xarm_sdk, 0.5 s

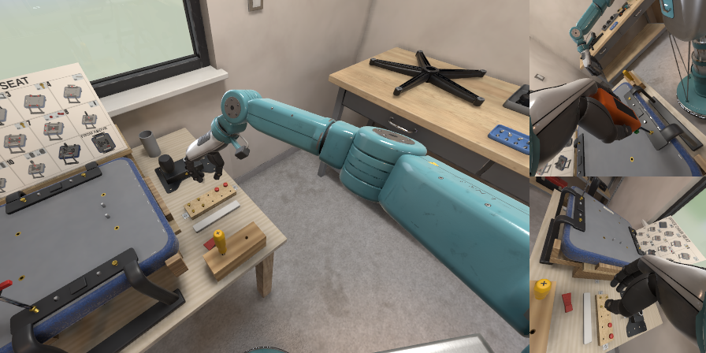R 543 79 293, 0 0 -100, 14 99 0, 26, tips 15 26 124, 24 67 126, 6 67 125. L 290 423 383, 0 0 -100, -50 87 0, 35, tips 14 -21 124, 23 -71 125, 6 -72 125. Base. Camera 120 -11 744, 66 -9 -75, -14 -99 0
right.set_servo_cartesian([542.5, 79.3, 293.1, -179.9, 0.0, 171.9])
right.set_gripper_position(228)
right.move_thumb(14.9, 26.4, 124.1)
right.move_index(23.9, 67.3, 125.7)
right.move_middle(6.2, 67.0, 125.5)
left.set_servo_cartesian([289.7, 422.6, 383.0, 179.9, 0.3, -150.0])
left.set_gripper_position(312)
left.move_thumb(14.3, -21.4, 123.9)
left.move_index(23.3, -71.4, 125.3)
left.move_middle(5.5, -71.9, 125.3)
base.move(0.0, 0.0, 0.0)

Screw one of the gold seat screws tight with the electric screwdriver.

right.set_servo_cartesian([542.4, 79.2, 293.1, -179.9, 0.0, 171.9])
right.set_gripper_position(223)
right.move_thumb(15.0, 26.4, 124.0)
right.move_middle(6.1, 66.3, 125.5)
left.set_servo_cartesian([283.6, 421.5, 384.3, 179.9, 0.3, -150.0])
left.set_gripper_position(182)
left.move_thumb(18.0, -61.5, 108.0)
left.move_index(20.9, -46.7, 117.3)
left.move_middle(5.3, -49.1, 116.1)
base.move(0.1, 0.0, 0.0)
